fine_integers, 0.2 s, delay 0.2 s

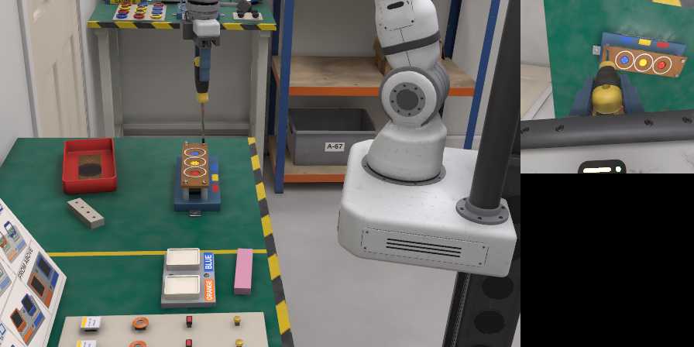R 501 -109 227, 1 -1 -100, -48 88 -1, 31. Base. Camera 135 1241 691, 15 -88 -45, -98 -19 4
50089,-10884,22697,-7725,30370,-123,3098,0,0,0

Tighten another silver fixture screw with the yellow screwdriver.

50195,-11022,22278,-864,31281,-6,46,-2,0,1
